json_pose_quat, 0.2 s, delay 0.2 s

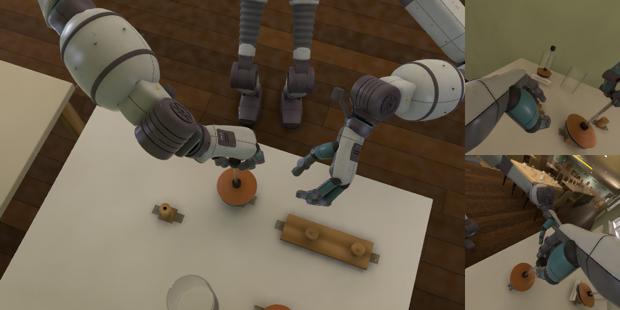R 737 -61 1049, -1 -2 -100, -19 98 -2, 17, tips 22 39 153, 34 78 154, 9 76 153. L 735 96 951, 22 -72 -66, -96 -29 -1, 36, tips 21 -29 153, 30 -86 154, 6 -86 154. Base. Camera 1139 17 2011, -40 -8 -92, -11 99 -4
{"right": {"position": [0.737, -0.061, 1.049], "rotation": [0.005, 0.094, -0.995, 0.010], "gripper": 0.017, "thumb": [0.022, 0.039, 0.153], "index": [0.034, 0.078, 0.154], "middle": [0.009, 0.076, 0.153]}, "left": {"position": [0.735, 0.096, 0.951], "rotation": [0.243, 0.730, -0.545, 0.334], "gripper": 0.036, "thumb": [0.021, -0.029, 0.153], "index": [0.030, -0.086, 0.154], "middle": [0.006, -0.086, 0.154]}, "base": [0.000, 0.000, 0.000]}

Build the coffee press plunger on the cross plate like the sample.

{"right": {"position": [0.736, -0.062, 1.049], "rotation": [0.000, 0.040, -0.999, 0.002], "gripper": 0.020, "thumb": [0.022, 0.038, 0.153], "index": [0.033, 0.080, 0.155], "middle": [0.009, 0.077, 0.154]}, "left": {"rotation": [0.243, 0.730, -0.545, 0.333], "thumb": [0.021, -0.030, 0.153]}}
